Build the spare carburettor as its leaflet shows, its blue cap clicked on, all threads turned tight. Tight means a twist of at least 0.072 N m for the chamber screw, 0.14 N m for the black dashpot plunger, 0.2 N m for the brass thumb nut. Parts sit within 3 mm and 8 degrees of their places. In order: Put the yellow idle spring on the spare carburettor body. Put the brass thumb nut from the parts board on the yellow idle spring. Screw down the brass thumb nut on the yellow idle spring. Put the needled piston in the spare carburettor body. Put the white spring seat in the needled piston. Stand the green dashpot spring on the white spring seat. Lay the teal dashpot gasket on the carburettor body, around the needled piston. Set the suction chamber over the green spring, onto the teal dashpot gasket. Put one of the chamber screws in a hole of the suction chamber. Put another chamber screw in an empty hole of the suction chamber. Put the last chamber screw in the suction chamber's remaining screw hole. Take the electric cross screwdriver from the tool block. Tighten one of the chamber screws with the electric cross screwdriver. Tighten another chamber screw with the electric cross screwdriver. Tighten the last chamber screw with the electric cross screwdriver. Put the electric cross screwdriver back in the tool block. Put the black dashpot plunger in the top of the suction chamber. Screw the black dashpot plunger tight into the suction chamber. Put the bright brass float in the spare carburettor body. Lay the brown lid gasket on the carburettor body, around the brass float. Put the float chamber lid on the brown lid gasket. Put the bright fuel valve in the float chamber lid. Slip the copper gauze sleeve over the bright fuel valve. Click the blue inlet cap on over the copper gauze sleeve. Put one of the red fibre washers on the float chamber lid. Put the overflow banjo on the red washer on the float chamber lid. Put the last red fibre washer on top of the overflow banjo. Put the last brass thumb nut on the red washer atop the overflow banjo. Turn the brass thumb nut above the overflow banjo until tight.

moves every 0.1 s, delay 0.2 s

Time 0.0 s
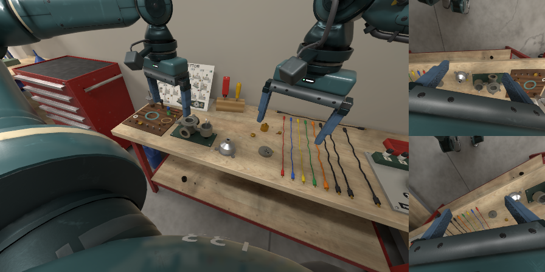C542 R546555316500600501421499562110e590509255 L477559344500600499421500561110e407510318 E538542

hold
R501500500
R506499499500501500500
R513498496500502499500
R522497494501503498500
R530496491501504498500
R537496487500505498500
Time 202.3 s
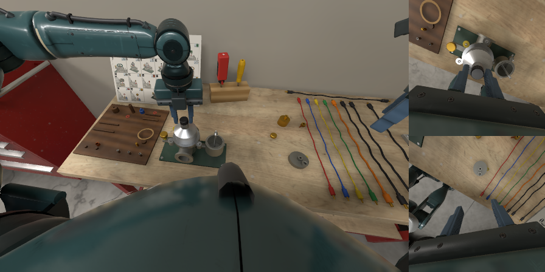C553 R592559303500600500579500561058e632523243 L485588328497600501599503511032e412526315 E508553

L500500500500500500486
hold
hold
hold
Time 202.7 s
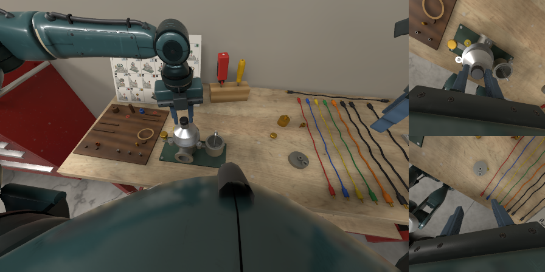C553 R592559303500600500579500561058e632523243 L485588328497600501599503515028e412527315 E508553

L499500500500504501500
L499500500499522501492
L499500499499542501500e500501500
L499500499499552501500
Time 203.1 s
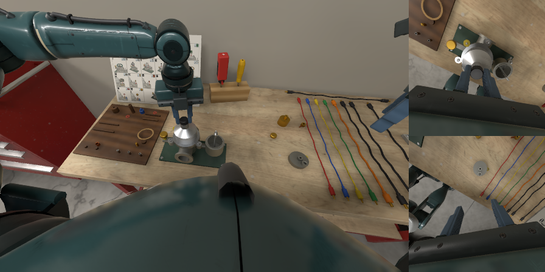C553 R592559303500600500579500561058e632523243 L485588328497600501600503509025e412527315 E508553

L498500499499551501500
L498500499499532501500
L498500500500513501500
hold
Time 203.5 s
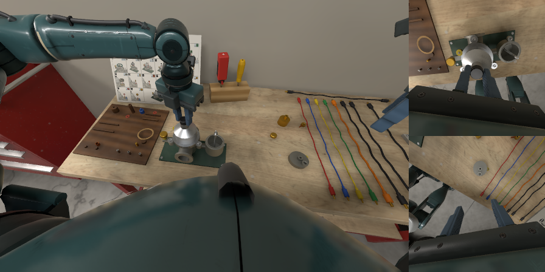C553 R592559303500600500579500561058e632523243 L485588328498600501583502445025e412528315 E508553

hold
L498500500499523502500e500496500
L498500500499541502500
L498500501500531501500
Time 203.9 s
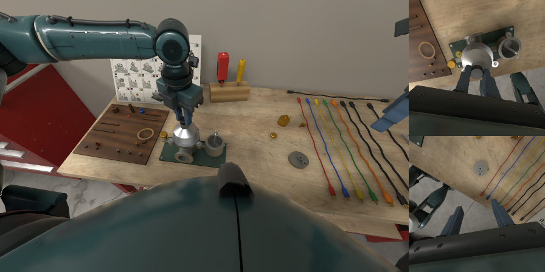C553 R592559303500600500579500561058e632523243 L485588328498600501578502438025e412528315 E508553

L498500501500513501500
hold
L499500501
L499500501501501500510
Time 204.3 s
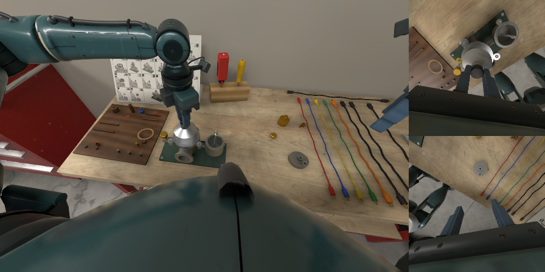C553 R592559303500600500579500561058e632523243 L485588328497600501552502414024e412528315 E508553

L499500501501501500507
hold
hold
L500500500500497500500
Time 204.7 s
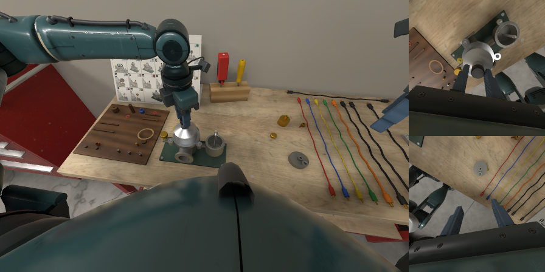C553 R592559303500600500579500561058e633523243 L485588328497600501551503414031e412528315 E508553

L500500500500478500500
L500500500500459500500
L500500500501450500500e501496500
L500500500501448500500
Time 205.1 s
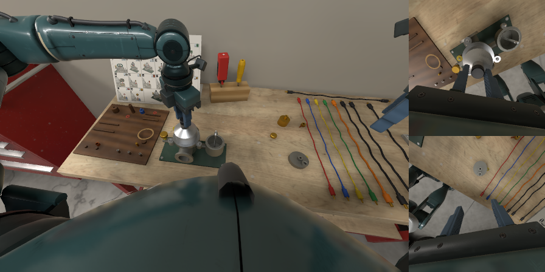C553 R592559303500600500579500561058e633523243 L485588328497600501569503428031e412528315 E508553

L500500500501448499500
L500500500501452499500e500496499
L500500500501470500500
hold
